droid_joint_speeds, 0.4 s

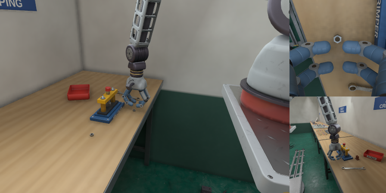R joints 41 63 98 -1 19 -33, 587 -366 23, 0 0 -100, 99 -13 0, 16, tips 19 -17 130, 18 15 130, -18 15 130, -18 -15 130. Torso joints 577. Base. Camera 369 401 416, 21 -89 -40, -97 -24 4

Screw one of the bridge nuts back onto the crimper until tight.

[0.00, 0.07, -0.04, 0.00, -0.04, 0.03, 0.87, 0.000, 0.000, 0.000, 0.000, 0.000, 0.000, 0.000, 0.002, 0.001, 0.000, 0.000, 0.000, 0.000, 0.000, 0.000, 0.000]
